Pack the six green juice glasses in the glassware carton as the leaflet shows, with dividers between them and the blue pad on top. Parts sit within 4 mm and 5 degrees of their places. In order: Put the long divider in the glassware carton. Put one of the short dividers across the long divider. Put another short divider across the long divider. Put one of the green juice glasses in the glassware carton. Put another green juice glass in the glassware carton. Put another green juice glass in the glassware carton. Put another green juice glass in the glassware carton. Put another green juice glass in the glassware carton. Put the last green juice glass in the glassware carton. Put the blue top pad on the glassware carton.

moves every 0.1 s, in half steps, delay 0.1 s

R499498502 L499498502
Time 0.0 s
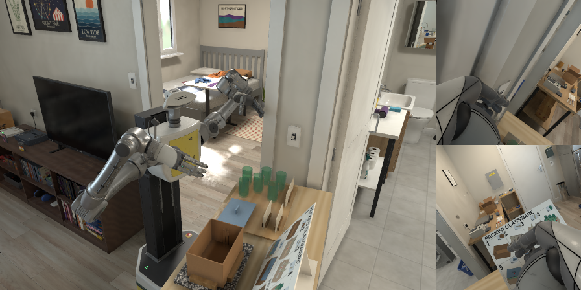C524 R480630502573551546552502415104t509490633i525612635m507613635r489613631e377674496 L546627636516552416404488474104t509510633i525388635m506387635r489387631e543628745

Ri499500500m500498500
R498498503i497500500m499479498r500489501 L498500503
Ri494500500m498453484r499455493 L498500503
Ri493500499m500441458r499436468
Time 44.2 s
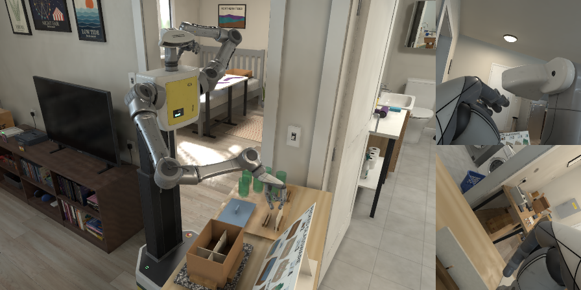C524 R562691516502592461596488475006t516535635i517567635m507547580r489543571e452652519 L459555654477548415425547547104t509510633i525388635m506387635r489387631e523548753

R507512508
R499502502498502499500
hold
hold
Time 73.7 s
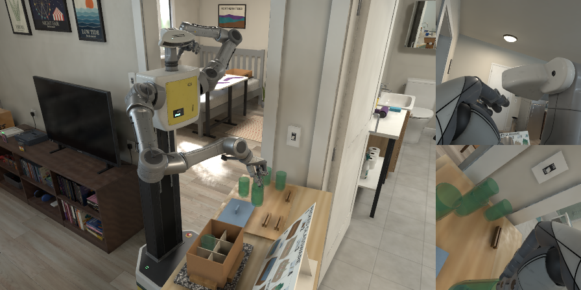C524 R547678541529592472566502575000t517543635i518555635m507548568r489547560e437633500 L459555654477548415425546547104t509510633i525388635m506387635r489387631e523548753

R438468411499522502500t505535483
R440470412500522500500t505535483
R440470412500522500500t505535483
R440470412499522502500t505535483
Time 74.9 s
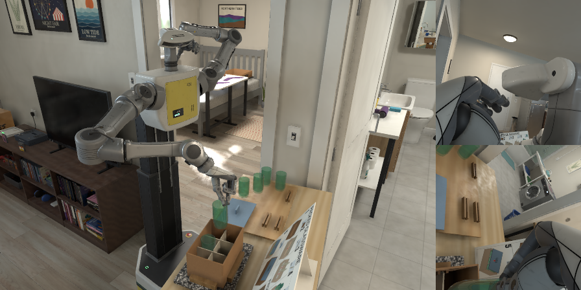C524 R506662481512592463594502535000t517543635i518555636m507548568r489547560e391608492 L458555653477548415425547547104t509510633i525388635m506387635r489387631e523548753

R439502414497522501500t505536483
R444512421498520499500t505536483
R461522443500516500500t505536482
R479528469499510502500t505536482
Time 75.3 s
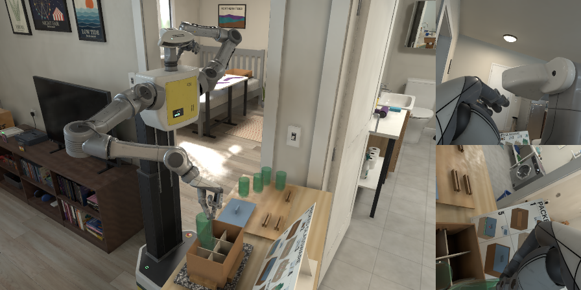C524 R493663462506592461598502520000t517543635i518555636m507548568r489547560e382603494 L458555653477548415425547547104t509510633i525388635m506387635r489387631e523548753

R492520491497506501500t505536482
R497504501t505536482
Rt505536482
Rt505536482
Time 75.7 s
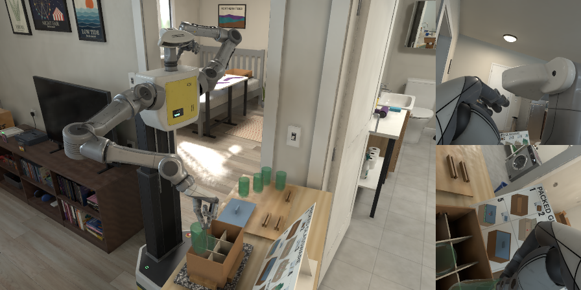C524 R491667457504592461599502515000t517543635i518555636m507548568r489547560e381605495 L458555653477548415425546547104t509510633i525388635m506387635r489387631e523548753

Rt505536482
Rt505536482
R500498504t505536482
Rt505536482
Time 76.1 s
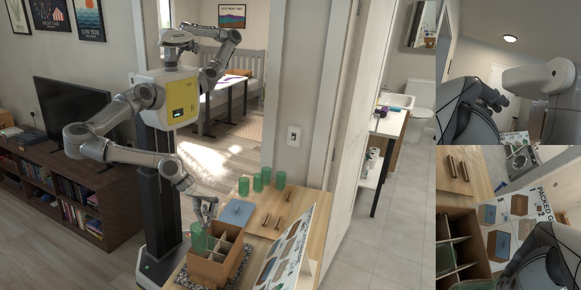C524 R490667458504592461599502515000t517543635i518555636m507548568r489547560e381605495 L458555653477548415425547547104t509510633i525388635m506387635r489387631e523548753

Rt505536482
R500496504t505536482
Rt505536482
Rt505536482
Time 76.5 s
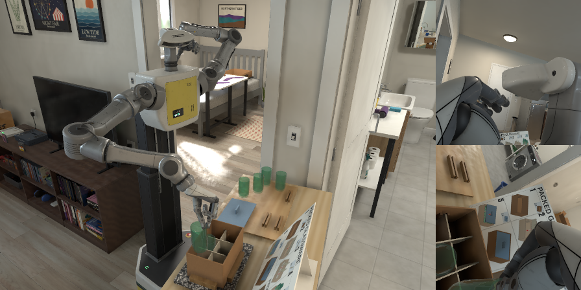C524 R491667458503592461599502515000t517543635i518555636m507548568r489547560e381605495 L458555653477548415425547547104t509510633i525388635m506387635r489387631e523548753

R501500505501500503500t505536482
R504502509499500506500t505536482
R503510511497500505500t505536482
R500520507498500503500t505536482
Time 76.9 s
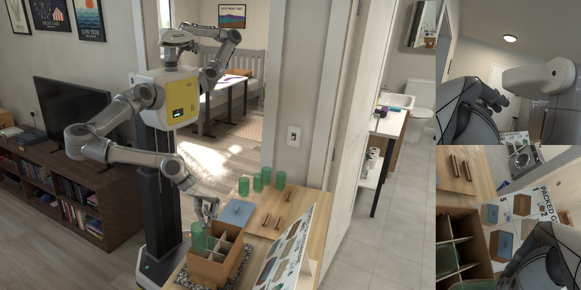C524 R491668459501592460599505515000t517543635i518555636m507548568r489547560e382606495 L458555653477548415425547547104t509510633i525388635m506387635r489387631e523548753

R498534503t505536482
R499546502t505536482
R498554503t505536482e508526502
R498556503t505536482e507530504
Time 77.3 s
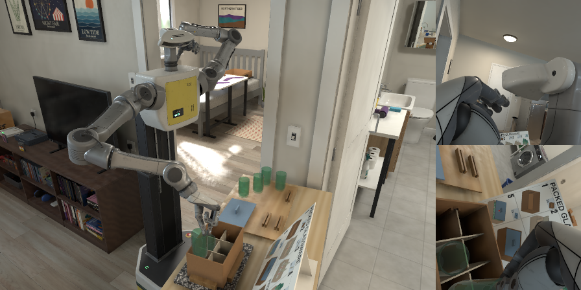C524 R491677459500592460599506514000t517543635i518555636m507548568r489547560e383611495 L458555653477548415425547547104t509510633i525388635m506387635r489387631e523548753

R499556502t505536482
R500556504t505536482
R500546504t505536482i507469484
R499532502t505536482
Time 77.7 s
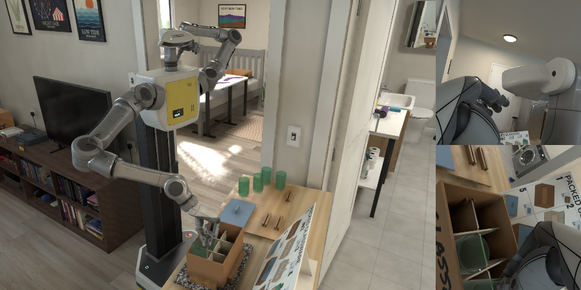C524 R491690459500592460599506515000t517543635i518555636m507548568r489547560e385618496 L458555653477548415425547547104t509510633i525388635m506387635r489387631e523548753

R498524503t505536482
R498518503t505536482
R499512502t505536482
Rt505536482
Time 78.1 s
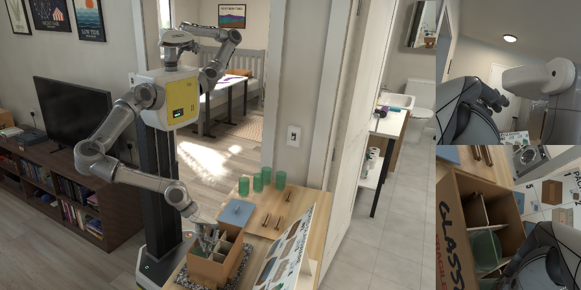C524 R491696459500592460599506515000t517543635i518555636m507548568r489547560e386623497 L458555653477548415425547547104t509510633i525388635m506387635r489387631e523548753

Rt505536482
Rt505536482
Rt505536482
R499502502t502519493i503483494
R499500502t500499500i500501500
hold
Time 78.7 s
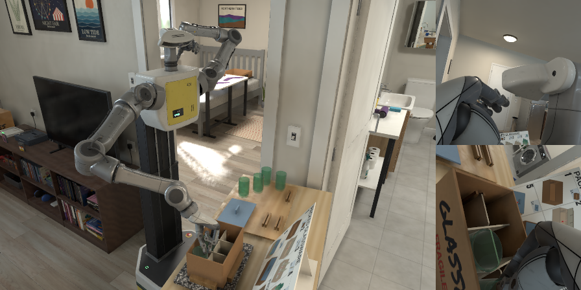C524 R491696459500591460599506515000t517543635i518555636m507548568r489547560e386623497 L458555653477548415425547547104t509510633i525388635m506387635r489387631e523548753

hold
Rt500500499i500500499
R499498502i500501500
Rt499496500i499505500m500500501
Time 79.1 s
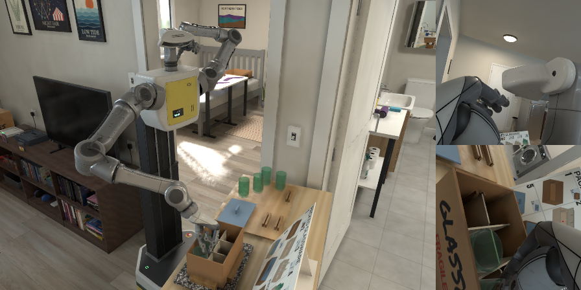C524 R491696459500592460599506515000t517540635i518557636m507548568r489547560e386623497 L458555653477548415425547547104t509510633i525388635m506387635r489387631e523548753

Rt499493500i499509500m500500502r500498505
Rt499494499m500499507
Rt500498499i500505500m500499505r500499506
Ri500501500m500499508r500499506
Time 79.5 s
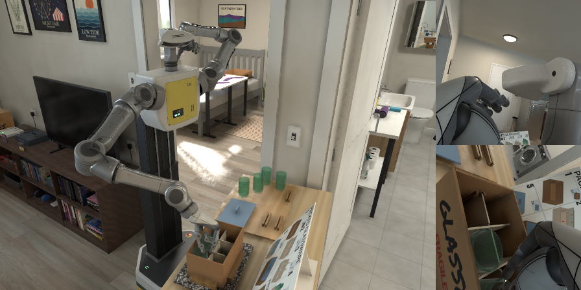C524 R491696459500592460599506515005t516535635i517564635m507548570r489545564e386623497 L458555653477548415425547547104t509510633i525388635m506387635r489387631e523548753

R499486502r500499505
R499464502t500501500m500500505r500499504
R503456511500496500500r500499502
R509462524500494500500m500500502
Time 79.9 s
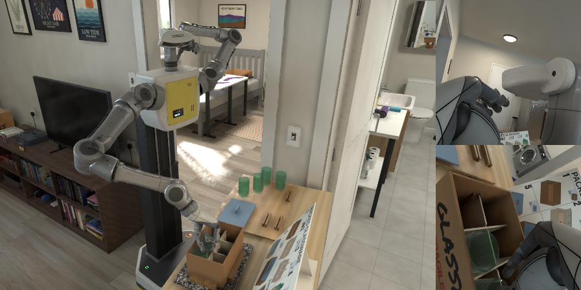C524 R491693459500592460599506515005t516535634i517566635m507547578r489544570e385621497 L458555653477548415425547547104t509510633i525388635m506387635r489387631e523548753

R520474546500490500500t500499500i500501500
R532482572501482498500
R540486590501478498500
R543488597500478500500i499501500
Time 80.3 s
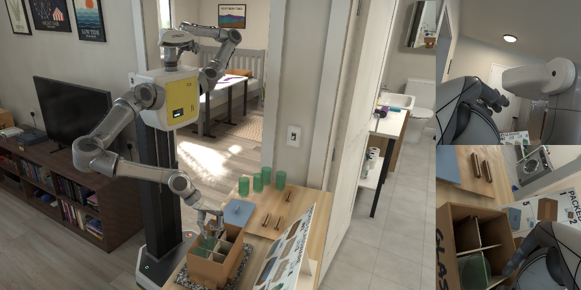C524 R496687469504592460597506523006t516535634i517566635m507547580r489543571e386619496 L458555653477548415425547547104t509510633i525388635m506387635r489387631e523548753

R544490599502478501500
R544492599503478499500
R543494597501476498500
R543496597500476500500
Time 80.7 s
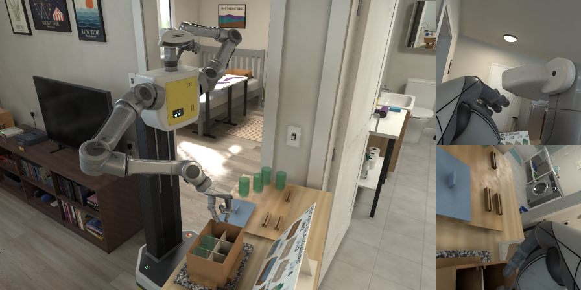C524 R504685487510592461593506537006t516535634i517567635m507547580r489543571e392623496 L458555653477548415425547547104t509510633i525388635m506387635r489387631e523548753

R542496598502476501500
R542494598503478499500
R545496598503478499500
R545496598501476498500
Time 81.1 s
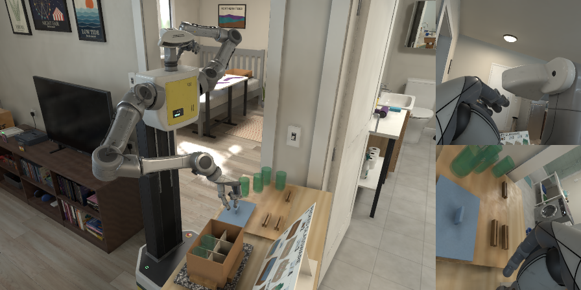C524 R515684509517592464584506553006t516535634i517567635m507547580r489543571e402629496 L458555653477548415425547547104t509510633i525388635m506387635r489387631e523548753

R543496597501476498500
R542498598502478501500
R542498598502478501500
R543498597501476498500
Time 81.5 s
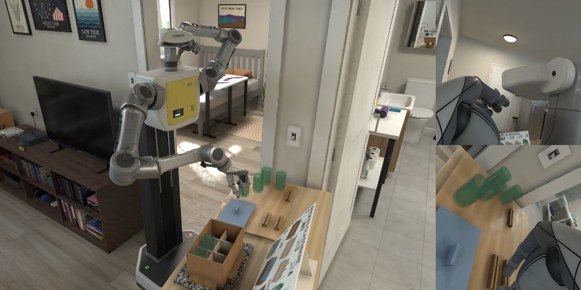C524 R526684533523592468573505569006t516535634i517567635m507547580r489543571e417635498 L458555654477548415425547547104t509510633i525388635m506387635r489387631e523548753

R543498597501476498500
R543498597503478499500
R542500596503478499500
R542500596501476498500
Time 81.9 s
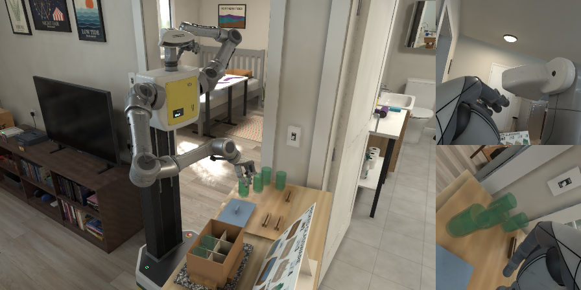C524 R537684554529592474560504580006t516535634i517567635m507547580r489543571e434639503 L458555654477548415425547547104t509510633i525388635m506387635r489387631e523548753

R543500594501476498500
R542500596501476498500
R542500596501478498500
R542502596503478499500
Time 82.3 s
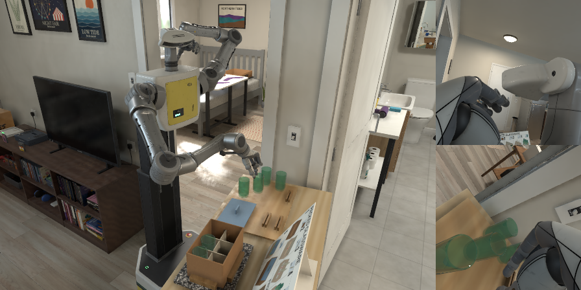C524 R547685576533592480544504590006t516535634i517567635m507547580r489543571e452641510 L459555654477548415425547547104t509510633i525388635m506387635r489387631e523548753

R542502596503476499500
R543502594501478498500
R543504594501478498500
R541506593501478498500
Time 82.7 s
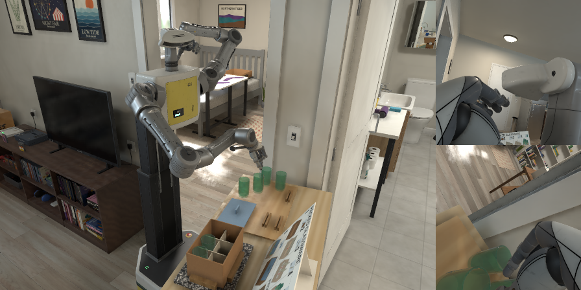C524 R557686597536592486528503596006t516535634i517567635m507547580r489543571e469640522 L459555654477548415425547547104t509510633i525388635m506387635r489387631e523548754

R536508578501480498500
R524512558503484499500
R512510535503490499500
R504502514
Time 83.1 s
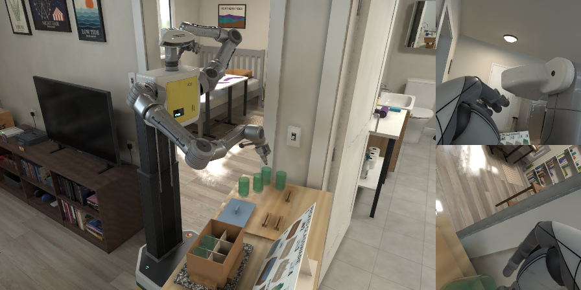C524 R566688615538592492514503599006t516535634i517567635m507547580r489543571e482638534 L459555654477548415425547547104t509510633i525388635m506387635r489387631e523548754

hold
hold
R497498498
hold
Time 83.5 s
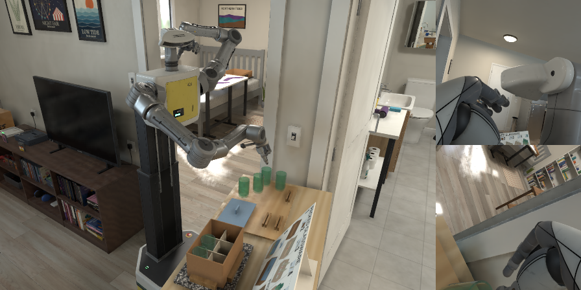C524 R566689617538592493512502599006t516535634i517567635m507547580r489543571e483638536 L458555654477548415425547547104t509510633i525388635m506387635r489387631e523547754

hold
R495498497
R496498495
hold
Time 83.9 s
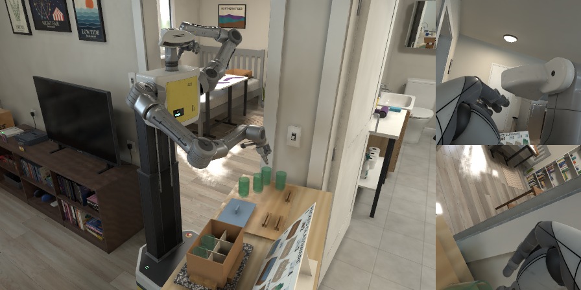C524 R566689617538592493512502599006t516535634i517567635m507547580r489543571e483638535 L459555654477548415425546547104t509510633i525388635m506387635r489387631e523548754

hold
hold
R502518501
R503536502498502499500t500501500i500498500
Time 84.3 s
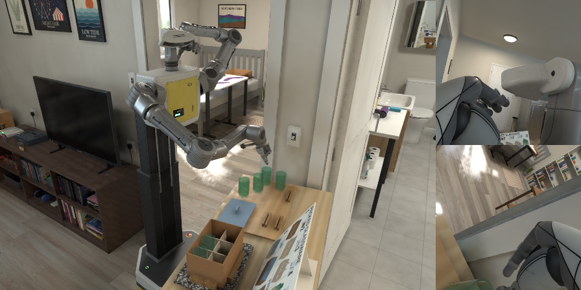C524 R567689616538592493512502599006t516535634i517567635m507547580r489543571e483638535 L459555654477548415425547547104t509510633i525388635m506387635r489387631e523548754

R502540501t501504500i501495500
R498536499
R497520498t501504500i501495500
R496504500t500503500i500495500
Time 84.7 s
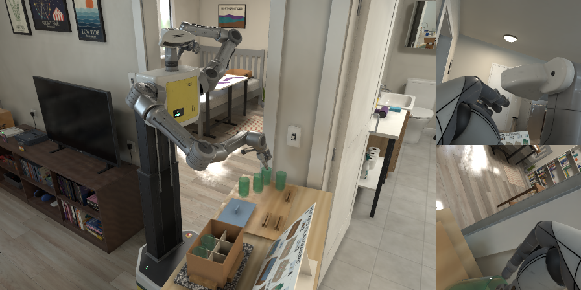C524 R567698616538592492513503599001t516538634i517562636m507547580r489543571e482641538 L459555654477548415425547547104t509510633i525388635m506387635r489387631e523548754

Rt500503500i500495500
Rt500503500i500495500
Rt501503501i501496500
Rt500500501i500498499
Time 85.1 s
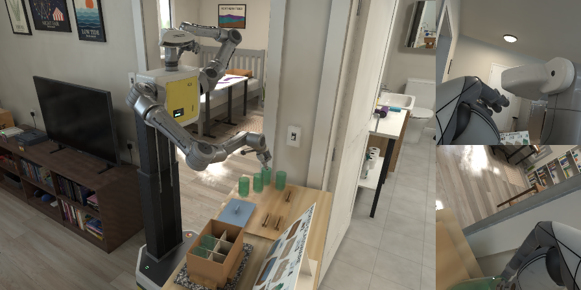C524 R567698616539592492513503599000t517541634i517558636m507547580r489543571e482642538 L459555654477548415425547547104t509510633i525388635m506387635r489387631e523548754

Rt501511496i502487495m500500498r500500499
Rt502523490i504476489m500500496r500500497
R498496499t504533483i506471483
R498476499t504534483i505473484m500500497r500500497
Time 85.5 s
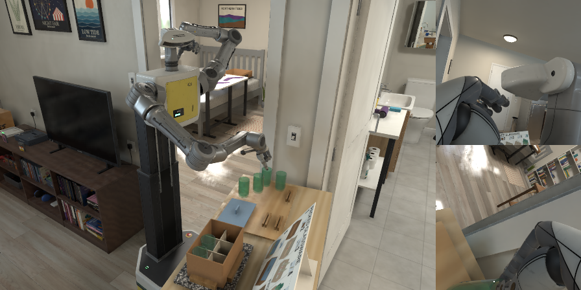C524 R567698616539592492513503599000t517540635i518553635m507547578r489543570e482642538 L459555654477548415425547547104t509510633i525388635m506387635r489387631e523548754

R496454500t505535484i506470484m500500497r500500497
R496440500t504533485m500500497r500500497
R497432498t504533484i506468483m500500497r500500497
R495422493500502500500t504532484m500500497r500501497
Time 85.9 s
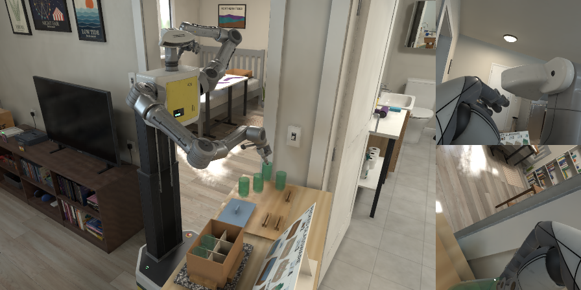C524 R567690616539592492513503599000t517543634i518555636m507547574r489543566e483638536 L459555654477548415425546547104t509510633i525388635m506387635r489387631e523548754

R492416486t504533484m500500497r500501497
R482416467500502500500t504533484m500500497r500501497
R476418447500504500500t504533484m500500497
R468428428500504500500t504533484m500501497r500501498
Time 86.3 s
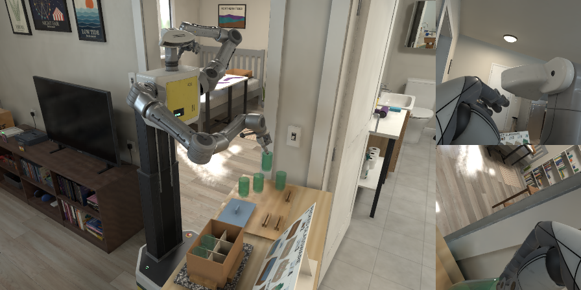C524 R565671611539592492515503599000t517542634i518555635m507547570r489544562e483630530 L459555654477548415425547547104t509510633i525388635m506387635r489387631e523548754

R463442416501504503500t504533484
R463456409501504503500t504533484m500501499r500502499
R461464408500504500500t504533484
R460472405500504500500t504533484
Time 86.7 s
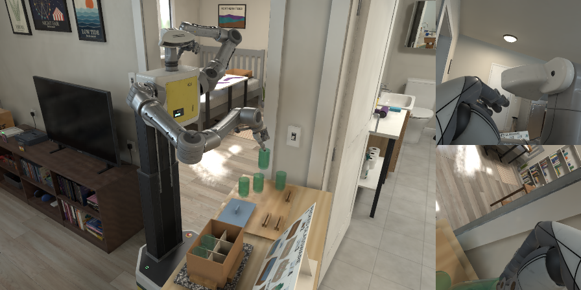C524 R558659593539592491518502598000t517542634i518555635m507548568r489546560e474622515 L459555654477548415425546547104t509510633i525388635m506387635r489387631e523548754

R458478404499504502500t504533484
R458482402499504502500t504533484
R458486402499504502500t504533484
R458490402499504502500t504533484
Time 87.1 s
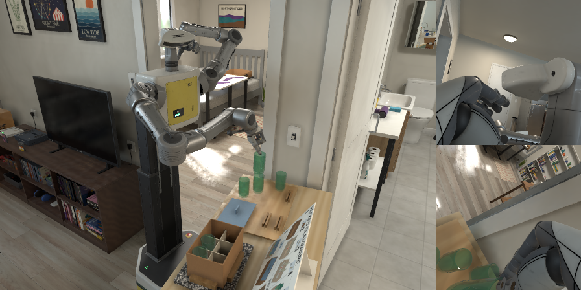C524 R549654572539592490521502598000t517542634i518555635m507548568r489547560e459617503 L459555654477548415425546547104t509510633i525388635m506387635r489387631e523548754

R459494400499504502500t504533484
R456498401499504502500t504533484
R458498402499504502500t504533484
R458500402499504502500t505533484
